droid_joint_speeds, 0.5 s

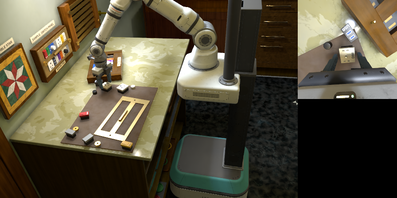R joints -14 45 101 0 34 -147, 591 131 49, 0 0 -100, -33 -94 0, 61. Torso joints 580. Base. Camera -88 1347 940, 27 -75 -60, -96 -26 -9

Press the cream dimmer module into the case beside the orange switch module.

[0.00, 0.02, 0.00, 0.00, -0.01, 0.00, 0.84, 0.000, 0.000, 0.000, 0.000]
